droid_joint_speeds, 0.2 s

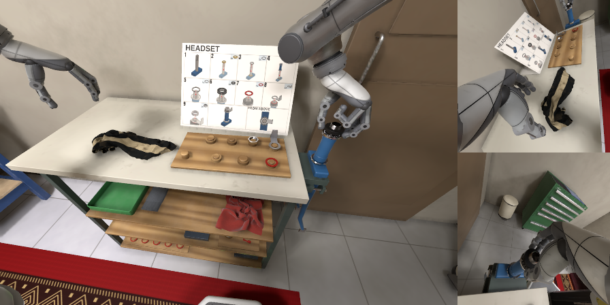R joints 144 40 -139 107 138 -87 165, 545 -239 133, 0 0 -100, -47 -88 0, 43, tips 13 20 134, 26 79 135, 7 79 136, -11 47 60. L joints 51 96 -24 98 121 -80 -26, 555 481 177, 0 0 -100, -64 77 0, 81, tips 11 -2 134, 25 -100 136, 7 -100 135, -11 -100 131. Torso joints 483. Base. Head 5 42. Camera 138 8 392, 74 6 -67, 9 -100 0

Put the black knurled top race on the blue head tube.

[0.01, 0.62, 0.40, 0.91, -1.39, 0.26, -0.67, 0.52, -0.006, -0.019, -0.003, 0.000, 0.026, -0.001, -0.001, 0.031, -0.001, 0.000, -0.001, 0.007, 0.01, -0.01, 0.00, 0.00, -0.01, -0.01, 0.01, 0.22, 0.000, 0.000, 0.000, 0.000, 0.000, 0.000, 0.000, 0.000, 0.000, 0.000, 0.000, 0.000, -0.001, 0.000, 0.000, 0.00, 0.00, 0.00]
